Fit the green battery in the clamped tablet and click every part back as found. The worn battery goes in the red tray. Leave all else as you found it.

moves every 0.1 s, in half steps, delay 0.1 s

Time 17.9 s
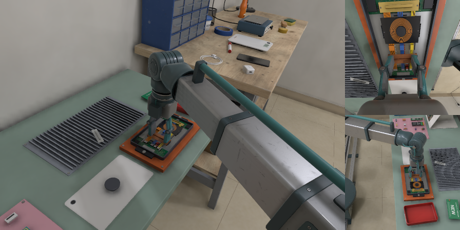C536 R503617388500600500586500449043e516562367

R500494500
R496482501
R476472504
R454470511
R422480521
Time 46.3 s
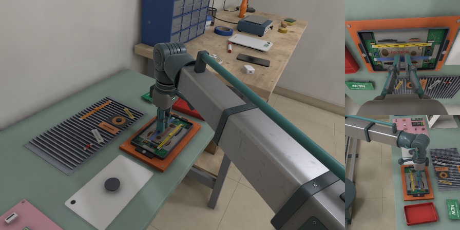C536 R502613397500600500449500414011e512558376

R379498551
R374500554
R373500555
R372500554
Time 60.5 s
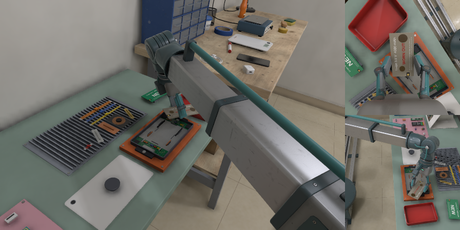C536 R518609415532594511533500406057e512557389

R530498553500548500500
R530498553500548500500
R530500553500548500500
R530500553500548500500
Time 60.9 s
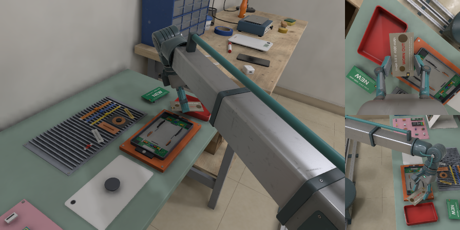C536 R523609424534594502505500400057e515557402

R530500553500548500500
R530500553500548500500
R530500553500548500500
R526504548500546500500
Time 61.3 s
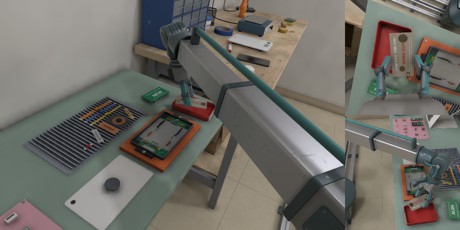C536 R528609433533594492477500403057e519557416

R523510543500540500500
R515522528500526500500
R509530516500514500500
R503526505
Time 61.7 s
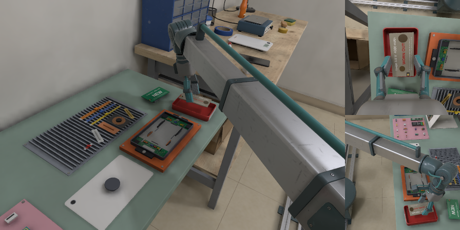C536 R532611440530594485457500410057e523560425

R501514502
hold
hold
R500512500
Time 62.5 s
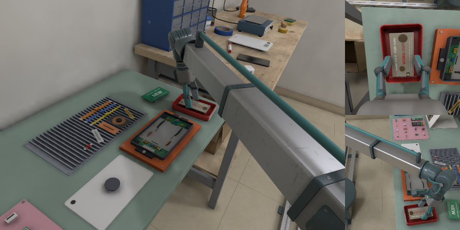C536 R532618440530594485456500410057e523565425

R500522500
R500512500
hold
hold
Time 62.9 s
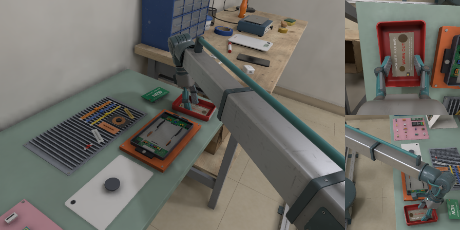C536 R532621440530594485456500410057e523568425

R500500500500500500510
R500500500500500500506
hold
hold
R500498500
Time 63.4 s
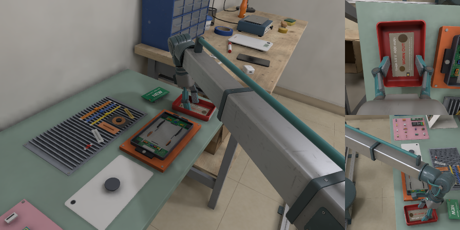C536 R532621440530594485456500410063e523568425

R500488500
R500472500
R495448503500496500500
R489432505499488498500
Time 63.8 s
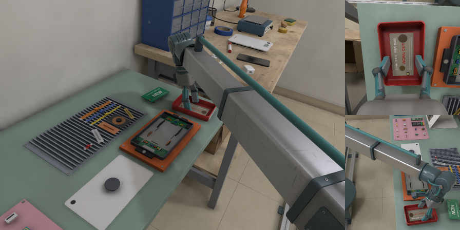C536 R532618440530594485456500410063e523565425

R477440509499476498500
R468458513500464500500
R460480516500458500500
R458492517500454500500
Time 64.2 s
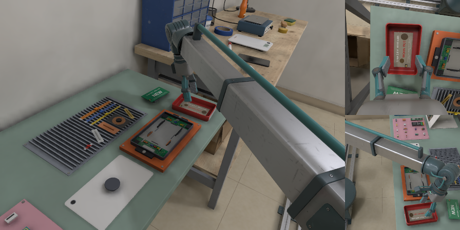C536 R528609442532594489469500405063e518557424

R455496517500454500500
R458498517500452500500
R457500518502452499500
R455500517502452499500
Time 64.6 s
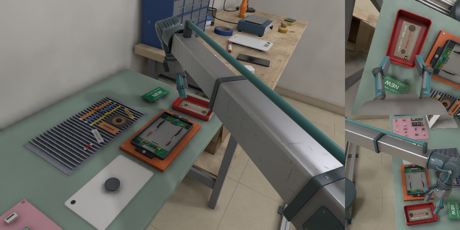C536 R521608444534594498496500400063e510557422

R455500517500454500500
R457500518500454500500
R457500518500454500500
R455500517500454500500
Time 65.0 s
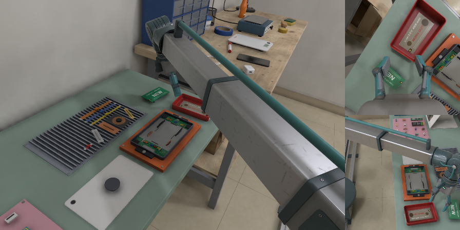C536 R513608447534594508523500403063e504557420

R455500517501454502500
R455500517501454502500
R457500518501452502500
R455500517500452500500
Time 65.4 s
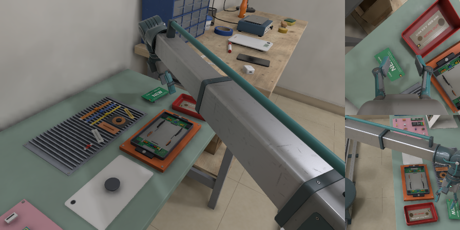C536 R506608450530594517549500413063e500557418

R455500517500454500500
R455504517500454500500
R460516516500458500500
R466528514500464500500
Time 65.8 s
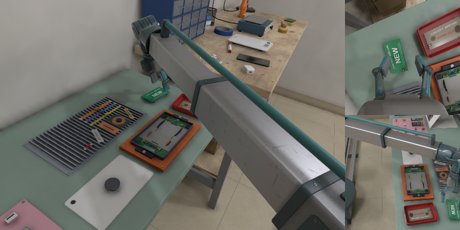C536 R498609453524594524570500429063e496557417

R477536509500476500500
R488536504
R496526501
hold
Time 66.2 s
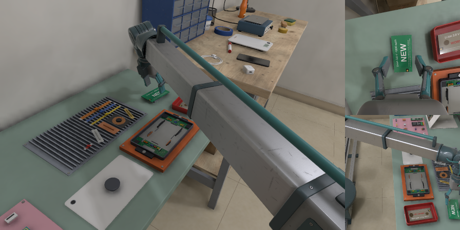C536 R495614455521594527579500439063e495563417

R500504500
hold
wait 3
R500508500
R500518500
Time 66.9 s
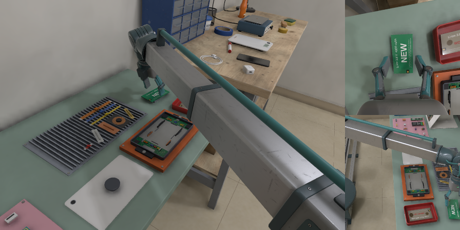C536 R495615455521594527579500439063e495563417

R500526500
R500528500500498500500
R502520499
hold
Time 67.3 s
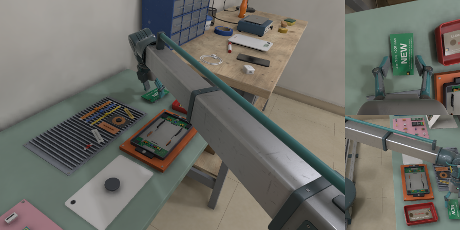C536 R495619455521594527580500440063e495567417

hold
hold
R498500501500500500483
hold
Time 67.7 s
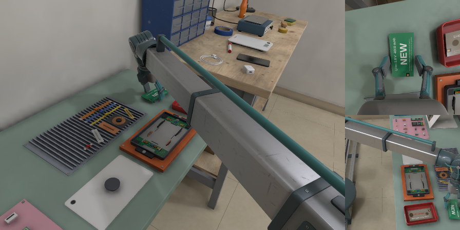C536 R495620454521594527580500440063e495567417

hold
R500500500
hold
hold
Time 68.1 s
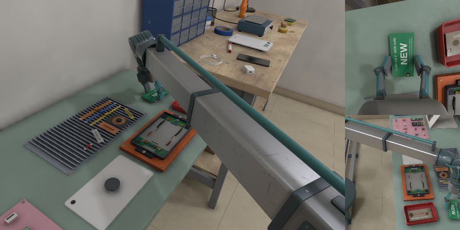C536 R495620455521594527580500440057e495567417

hold
hold
R500494500
R500482500
R502460496
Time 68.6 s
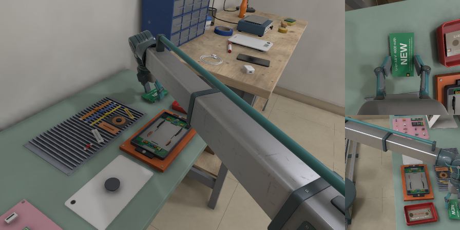C536 R495619455521594527580500440057e495566417

R502438489
R506434464500498500500
R513450428500496500500
R520474396500494500500
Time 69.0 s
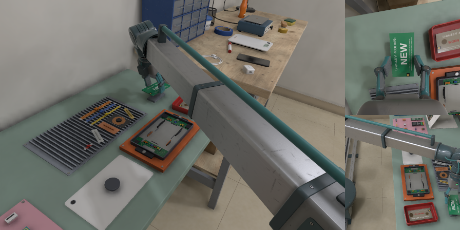C536 R496610450520594527580500441057e496558412

R523492376500494500500
R522498372500494500500
R524498371500494500500
R522498372500494500500
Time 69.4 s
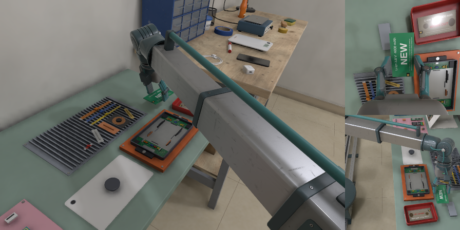C536 R500609429519594529583500444057e501557391

R524500371500494500500
R524500371500494500500
R524500371500494500500
R520510383499494498500
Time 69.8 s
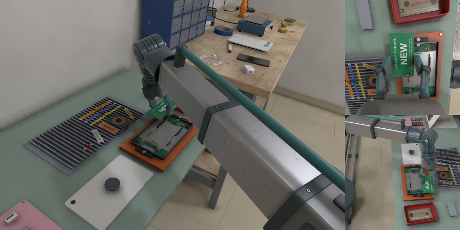C536 R504608407518594530585501447057e507557369

R515530404497494500500
R511544436
R505546465
R502534486500500500500
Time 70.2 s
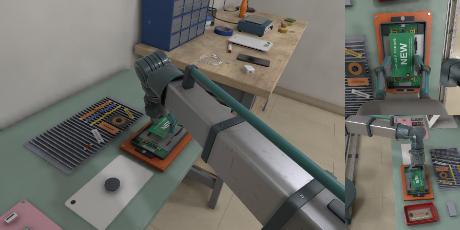C536 R506614394517594529586500449057e510562357

hold
R500508500
hold
hold
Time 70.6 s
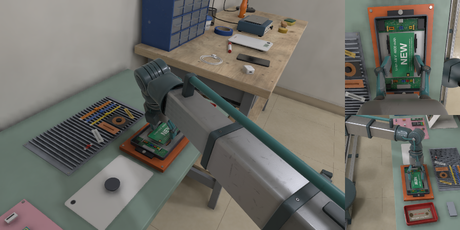C536 R506617393518594529586500449057e510564356

R500502500
R499504498500498500500
R499506498
R499506498
R500506500
R500506500
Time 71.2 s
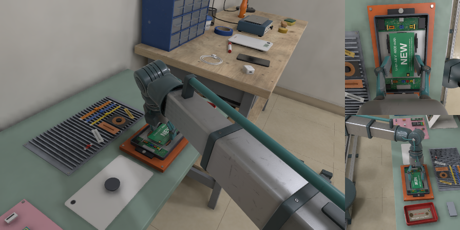C536 R506618393517594530586500450057e510565356

hold
hold
R500502500
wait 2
R500502500500500500510
R500502500500500500507
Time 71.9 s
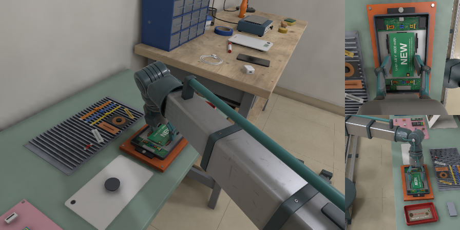C536 R506618393517594529586500450057e510566356

hold
hold
R500494500
R500482500
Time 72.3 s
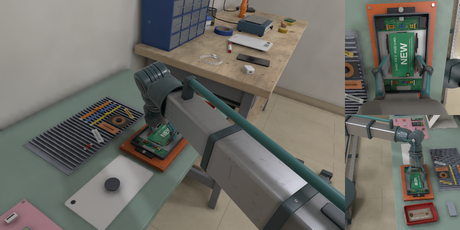C536 R506618393517594529586500450064e510566356

R492470503501506502500
R481462508500516503500
R469468515497528507500
R459482519497538510500
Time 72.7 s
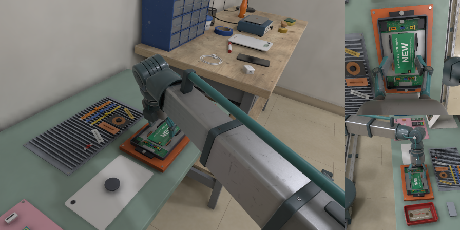C536 R503613394518594528582501443064e507561358

R455494522497544510460
R450498523498546511460
R448500524498546511460
R450500523498546511460
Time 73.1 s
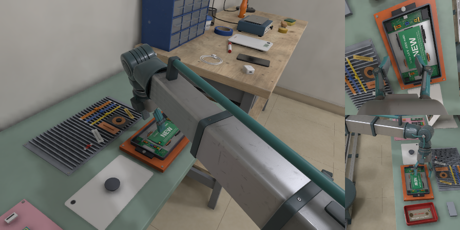C536 R495612398518596522565505424052e499560365

R450500523496546512500
R450500523496546512500
R448500524496546512500
R448500524498546511500
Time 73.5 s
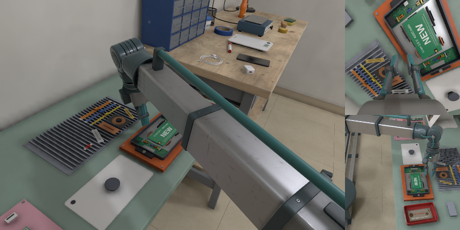C536 R487612402517597515542507409022e492559373

R448500524497546510500
R449500521497546510500
R450500523496546512500
R450500523496546512500
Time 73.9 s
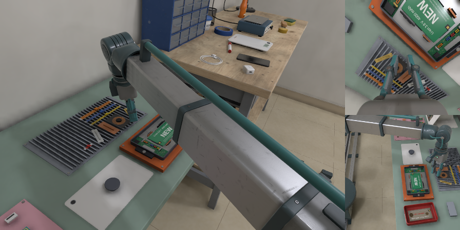C536 R478612406514599510516507401022e485558380

R450500523496546512500
R448500524498546511500
R448500524498546511500
R448500524498546511500
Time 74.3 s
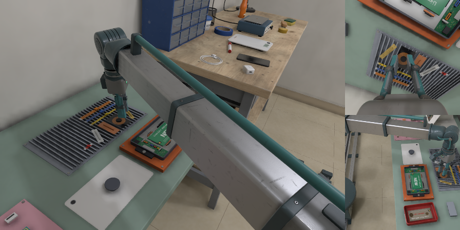C536 R470612409509599505488506401022e479558387

R448500524496546512500
R448500524496546512500
R452502522498544511500
R455504519497540510500
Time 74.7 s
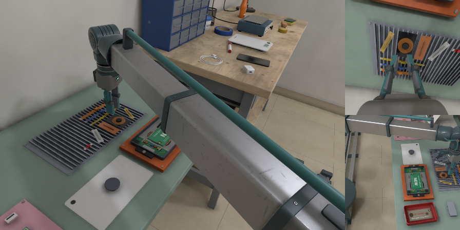C536 R461612413504600501462503408022e474557393

R464512515499532508500
R478522511499520506500
R489526505500510503500
hold
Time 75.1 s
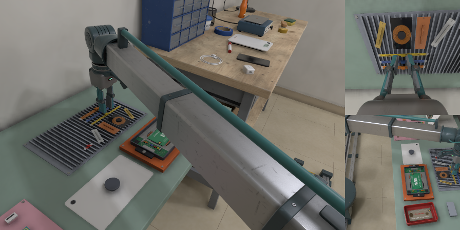C536 R456615415500600500449500414022e471560395

hold
hold
hold
R500508500
R500516500
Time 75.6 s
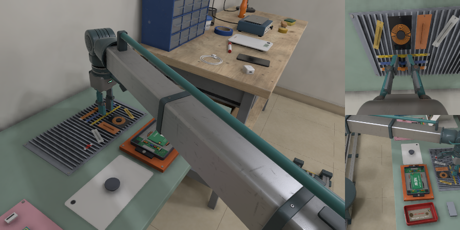C536 R456616416500600500448500414022e471561396

R500522500
R500520500
R500514500
hold
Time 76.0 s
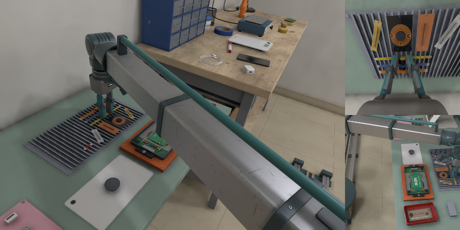C536 R456619415500600500448500414022e471564396

hold
R500504500500500500490
R500504500500500500490
R500504500500500500490
R500504500500500500490
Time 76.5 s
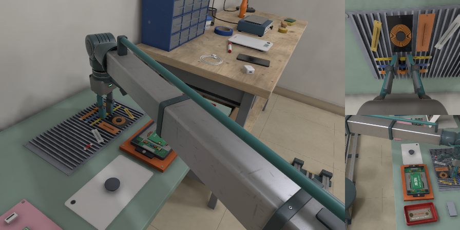C536 R456619415500600500448500414015e471564395

R500504500500500500494
hold
hold
hold
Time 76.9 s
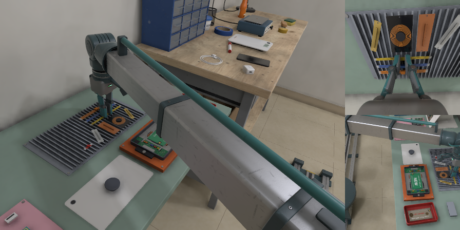C536 R456619415500600500448500414011e471564395

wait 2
R500496500
R500484500
R512470496
R531456488
R559460476
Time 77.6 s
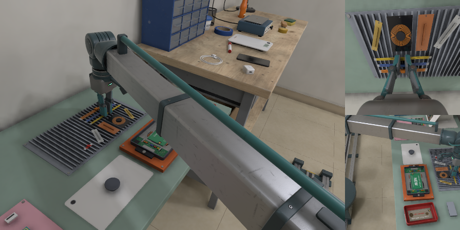C536 R457617415500600500448500414011e473560395

R588474462
R610490455
R621496449
R624498447
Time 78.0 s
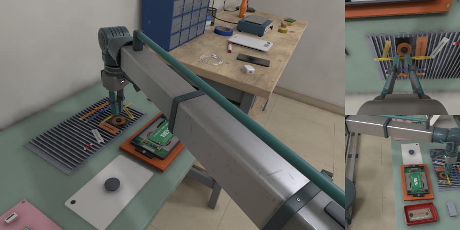C536 R472612409500600500448500414011e488557387

R624500447
R624500447
R624500447
R618500449
